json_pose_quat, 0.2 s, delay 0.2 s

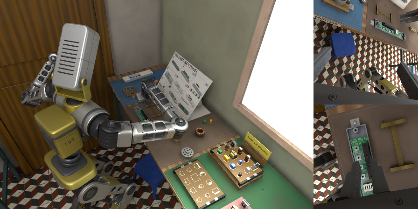R 421 -23 101, 13 35 -93, 94 -34 0, 17. L 264 315 210, 48 -59 -65, -40 -81 43, 110. Base. Camera -249 -755 932, 56 52 -64, 69 -73 0
{"right": {"position": [0.421, -0.023, 0.101], "rotation": [0.106, -0.805, -0.563, -0.155], "gripper": 0.017}, "left": {"position": [0.264, 0.315, 0.210], "rotation": [0.283, 0.900, -0.128, 0.306], "gripper": 0.110}, "base": [0.000, 0.000, 0.000]}

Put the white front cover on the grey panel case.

{"right": {"position": [0.421, -0.024, 0.102]}, "left": {"position": [0.265, 0.314, 0.210]}, "base": [0.000, 0.000, -0.131]}
